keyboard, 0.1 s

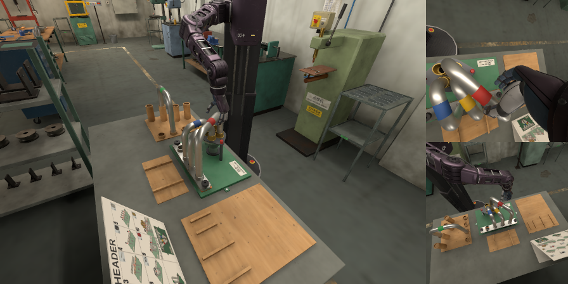R 8 427 758, -52 84 19, 77 55 -32, 51, tips 12 8 105, 18 71 105, 3 71 105, -11 71 102, -23 73 92. Base. Camera 741, 0 60 80, 100 -1 0

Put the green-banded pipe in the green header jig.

> a11 r4 w17 q2
